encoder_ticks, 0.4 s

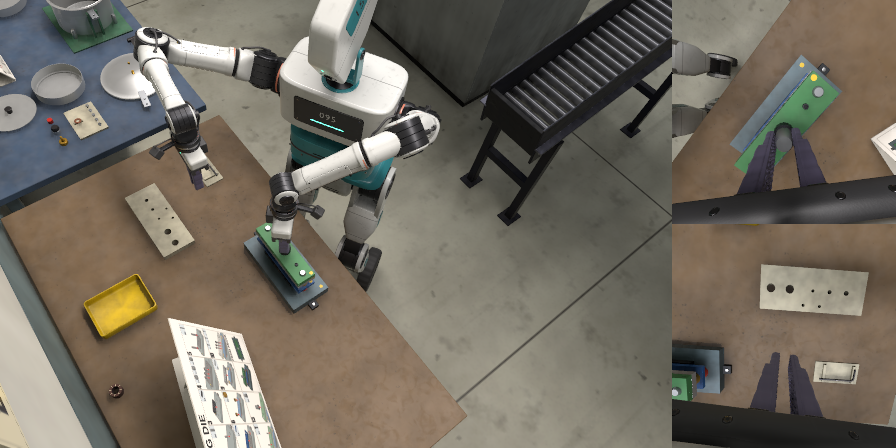R joints 124 60 -108 113 -71 94 85, 401 -280 181, 1 0 -100, -57 -82 0, 14. L joints 134 2 -133 85 -37 65 161, 462 21 157, 0 0 -100, 95 31 1, 24. Torso joints 356. Base. Camera 1100 339 1453, -50 -14 -86, -39 92 7
3459,2731,816,3333,1244,3118,3020,14,3570,2071,539,3019,1623,2793,3882,24,356,0,0,2048

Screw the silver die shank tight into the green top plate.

3459,2732,816,3333,1244,3118,3020,14,3521,2112,612,3018,1539,2836,3550,13,356,0,0,2048
